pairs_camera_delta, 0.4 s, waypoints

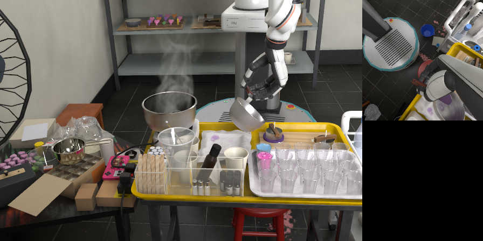R 232 -116 1361, -64 53 55, 76 50 41, 13, tips 22 51 176, 30 85 178, 6 84 177, -18 82 173, -39 82 155. Base. Camera 661, -5 -89 -44

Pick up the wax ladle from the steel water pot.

position x=+4 y=+16 z=+8 rotation rx=-0.8 ry=-1.2 rz=-0.8 grip=-13 thumb thumb_x=+1 thumb_y=+32 thumb_z=-13 index index_x=-1 index_y=-20 index_z=-8 middle middle_x=+0 middle_y=-10 middle_z=-5 ring ring_x=+1 ring_y=-8 ring_z=-3 little little_x=+0 little_y=+0 little_z=+0 | base forward=+0 left=+0 turn_left=+0.0
